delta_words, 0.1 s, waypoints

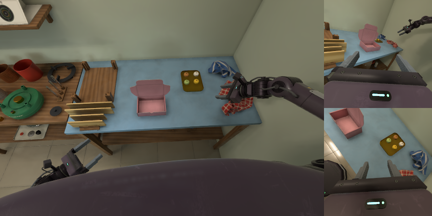R 307 610 447, -43 76 49, 50 -25 83, 56. L -316 666 167, 68 7 73, 71 -26 -65, 110. Base. Camera 839, 0 87 50, 100 0 0

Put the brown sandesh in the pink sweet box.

R right 13 up 12 away 19 tipnear 11 cw 19 tipleft 2 L right 0 tipaway 0
